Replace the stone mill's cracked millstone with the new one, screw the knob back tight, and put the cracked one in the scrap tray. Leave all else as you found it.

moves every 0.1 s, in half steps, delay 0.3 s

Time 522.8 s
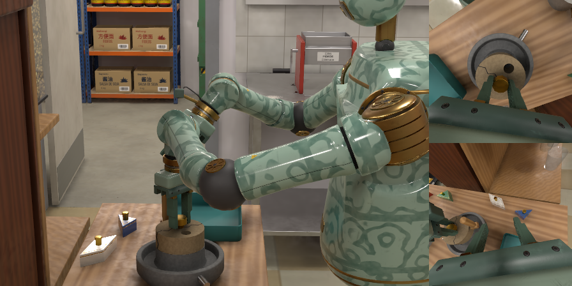C517 R472630657437572471458500591055e561618712 L481653611500600500435500424030e506605543

L500498500500622500500
L501498499500620500500
L501498499501620499500
L501498499500620497500
L500498500500622500500
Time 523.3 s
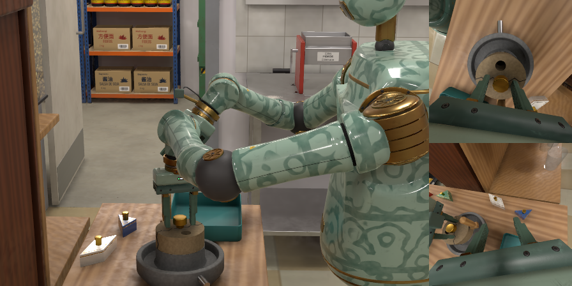C517 R472630658437572471458500591055e561618712 L481653611500600500401500485046e504601542

L500500500500620500500
L500500500500620500500
L500498500501620499500
L501498499501622499500
L501498499500622500500
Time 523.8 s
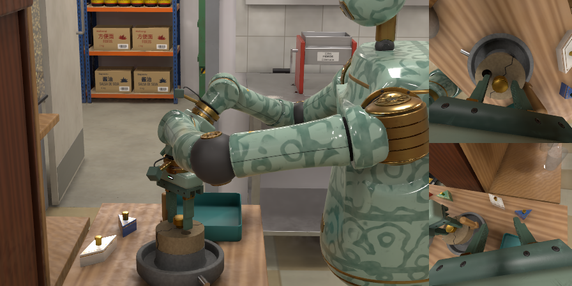C517 R472630657437572471458500591055e561618712 L481653611500600500443500582046e502593542

L500498500500622500500
L500500500499620499500
L500500500500620497500
L500498500501622499500
L501498499501620499500
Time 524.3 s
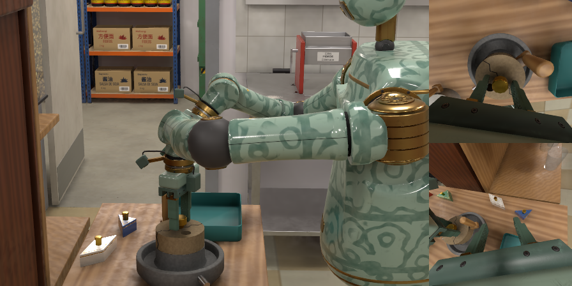C517 R472630657437572471458500591055e561618712 L481653611500600500559500581046e501584543

L501498499500620500500
L500498500500622500500e500490503
L500498500501620499500
L501500499500620497500
L501500499499622499500
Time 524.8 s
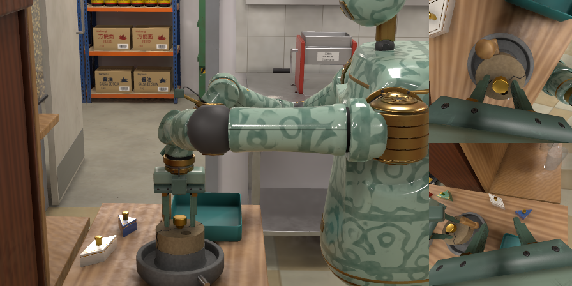C517 R472630657437572471458500591055e561618712 L481653611500600500598500481046e500579544

L500498500500622500500
L501498501501604499475
L501500499501522499500
L501498499500430500500
L500498500499386501500
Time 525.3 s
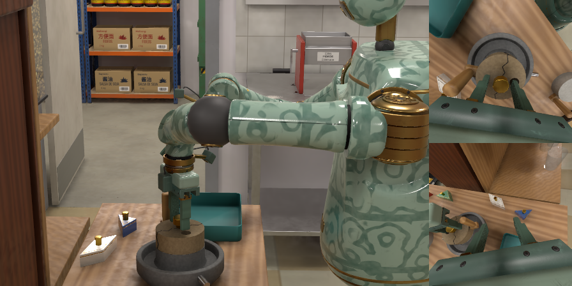C517 R472630658437572471458500591055e561618712 L481653611500600500537500407046e500576545

L500498500499378501500
L500498500500380503500
L500498500500378503500e500522492
L500498500501378501500
L500498500501380501500
